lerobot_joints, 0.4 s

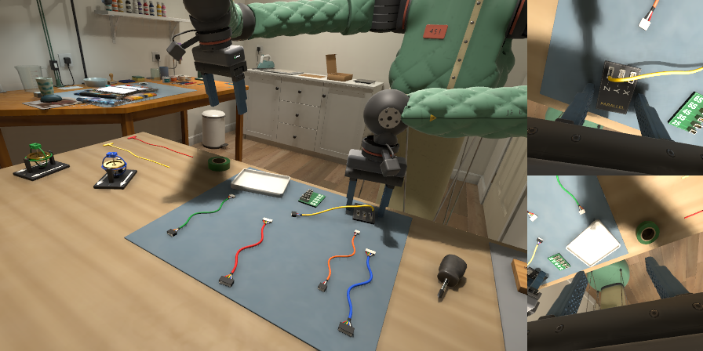R joints 79 45 -78 84 -88 104 -135, 847 -323 196, -25 3 -97, -10 -99 0, 82. L joints 73 27 -92 97 73 -83 87, 750 -4 13, 0 0 -100, 28 -96 0, 57. Torso joints 702. Camera 1342 119 338, -75 -50 -43, -58 81 6
{"right_j1.pos": 79.2, "right_j2.pos": 45.5, "right_j3.pos": -77.5, "right_j4.pos": 84.3, "right_j5.pos": -88.0, "right_j6.pos": 103.7, "right_j7.pos": -134.9, "right_grip.pos": 74, "left_j1.pos": 73.3, "left_j2.pos": 26.8, "left_j3.pos": -91.9, "left_j4.pos": 96.9, "left_j5.pos": 73.5, "left_j6.pos": -82.5, "left_j7.pos": 87.5, "left_grip.pos": 52, "t1.pos": 701.6}

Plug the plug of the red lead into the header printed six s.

{"right_j1.pos": 79.2, "right_j2.pos": 45.3, "right_j3.pos": -77.5, "right_j4.pos": 84.0, "right_j5.pos": -87.7, "right_j6.pos": 104.1, "right_j7.pos": -134.5, "right_grip.pos": 74, "left_j1.pos": 75.5, "left_j2.pos": 27.2, "left_j3.pos": -91.4, "left_j4.pos": 98.3, "left_j5.pos": 75.5, "left_j6.pos": -84.0, "left_j7.pos": 88.1, "left_grip.pos": 52, "t1.pos": 701.9}
